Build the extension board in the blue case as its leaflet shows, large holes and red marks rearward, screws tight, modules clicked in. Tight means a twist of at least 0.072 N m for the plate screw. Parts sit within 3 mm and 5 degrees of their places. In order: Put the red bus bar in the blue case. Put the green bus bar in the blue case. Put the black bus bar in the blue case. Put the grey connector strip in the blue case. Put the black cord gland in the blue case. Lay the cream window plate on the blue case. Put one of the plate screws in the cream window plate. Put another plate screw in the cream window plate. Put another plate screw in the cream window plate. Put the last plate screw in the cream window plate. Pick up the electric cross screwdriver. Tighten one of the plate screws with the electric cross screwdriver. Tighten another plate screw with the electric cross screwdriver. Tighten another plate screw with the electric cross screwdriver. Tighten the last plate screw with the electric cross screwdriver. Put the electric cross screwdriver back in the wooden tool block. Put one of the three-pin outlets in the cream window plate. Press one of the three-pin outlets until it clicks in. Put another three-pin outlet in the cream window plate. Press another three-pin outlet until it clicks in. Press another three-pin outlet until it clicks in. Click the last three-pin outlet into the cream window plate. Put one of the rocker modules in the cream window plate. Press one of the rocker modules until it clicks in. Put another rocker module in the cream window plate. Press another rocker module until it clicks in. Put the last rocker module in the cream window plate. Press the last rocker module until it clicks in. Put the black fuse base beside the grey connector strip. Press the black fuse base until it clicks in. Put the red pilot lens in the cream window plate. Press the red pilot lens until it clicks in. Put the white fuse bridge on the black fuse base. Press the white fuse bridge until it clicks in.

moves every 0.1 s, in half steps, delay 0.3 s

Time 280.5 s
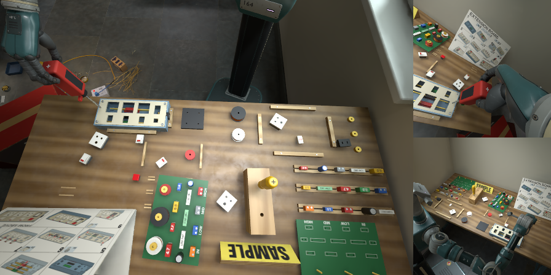C571 R403605335498599487483487402035t523517625i522568625m510567624r490543556l478542551e423597436

R504502516496500500500t494543484i501479493m499489495
R504502516496500500500t488541485i501478493
R504502516t486540485
R505502513t485541485
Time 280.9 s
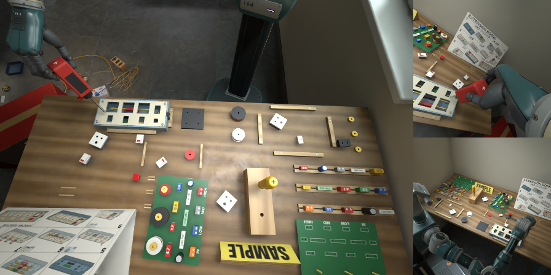C571 R403606337498599483483483403029t538522623i520569625m506562623r490543556l478542551e424597442

R505500509t485541484
hold
R503496501t489542483
hold
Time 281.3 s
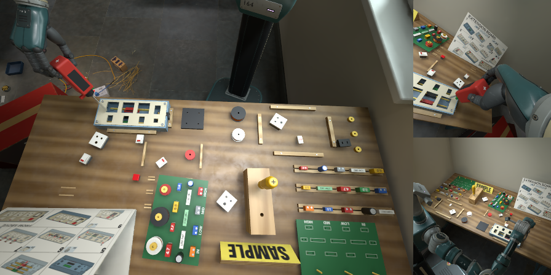C571 R403607340498598482483482403033t529521624i521571625m504566624r490543556l478542551e424596446

Rt494543483i500477493m501482493
hold
hold
Ri498479493m499479491
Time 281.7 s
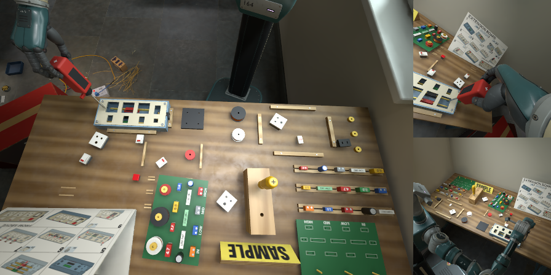C571 R403607340498598482483482403036t518520625i522570626m505570625r490543556l478542551e424596445

hold
hold
R504482498
R503468492501500502500
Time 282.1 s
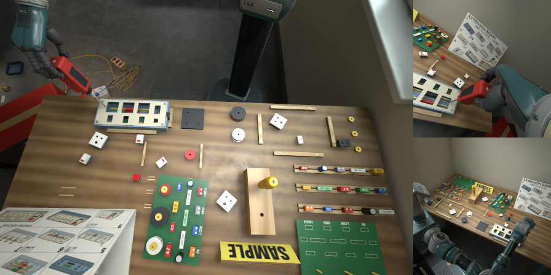C571 R403607340498598482483482403036t513520625i523570625m505571626r490543556l478542551e424596445

R505470470504500507500
R506482450506502512500
R507492431510502515500
R506494429510504515500
